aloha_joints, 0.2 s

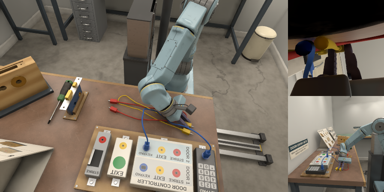R joints 90 17 -23 116 35 87 24, 72 -428 14, 75 -19 -64, 25 97 0, 14. Torso joints 314. Base. Camera -69 -793 598, -4 63 -78, 99 14 6
[1.562, 0.295, -0.401, 2.032, 0.613, 1.511, 0.425, 0.19, 0.314, 0.000, 0.000, 0.000]

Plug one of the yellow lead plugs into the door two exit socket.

[1.534, 0.268, -0.411, 2.006, 0.568, 1.475, 0.465, 0.00, 0.314, 0.000, 0.000, 0.000]
